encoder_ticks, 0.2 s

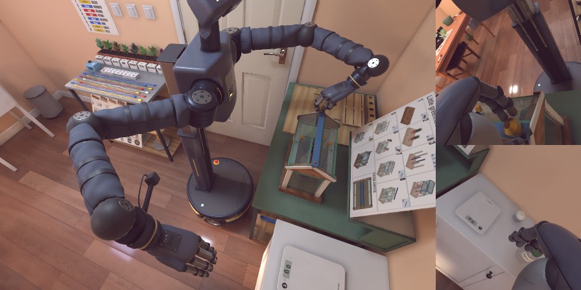R joints 75 144 -73 105 127 -66 -42, 161 -621 358, 0 0 -100, 100 0 0, 96, tips 15 -12 123, 21 106 124, 4 106 125, -13 107 122, -28 104 102. L joints 94 14 -93 61 131 -104 -106, 511 51 284, -4 1 -100, 93 37 -4, 28, tips 15 -24 124, 24 -67 125, 6 -68 125, -10 -43 57, -22 -42 51. Torso joints 774. Base. Camera 299 -697 913, -22 57 -79, 96 27 -8
2906,3690,1213,3240,3494,1301,1574,96,15,-12,123,21,106,124,4,106,125,-13,107,122,-28,104,102,3113,2209,989,2740,3538,862,839,28,15,-24,124,24,-67,125,6,-68,125,-10,-43,57,-22,-42,51,774,0,0,2048

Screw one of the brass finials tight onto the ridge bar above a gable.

2906,3691,1213,3241,3494,1301,1574,96,15,-12,123,21,106,124,4,106,125,-13,107,122,-28,104,102,3113,2210,989,2740,3538,862,838,32,15,-23,124,24,-70,125,6,-70,125,-10,-41,62,-21,-40,56,774,0,0,2048
